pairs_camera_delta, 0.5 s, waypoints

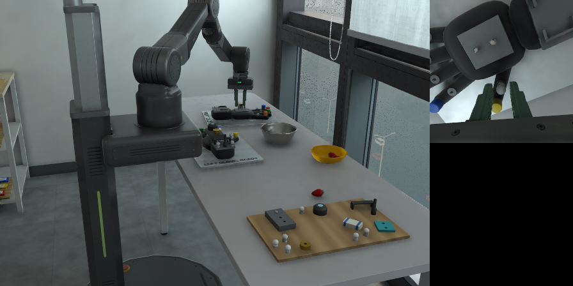R 116 -180 2120, 0 94 35, -98 -7 19, 24. Base. Camera 637, 0 -94 -35

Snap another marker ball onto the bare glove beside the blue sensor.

position x=+5 y=-34 z=-34 rotation rx=+0.1 ry=+1.5 rz=+0.3 | base forward=+0 left=+0 turn_left=+0.0
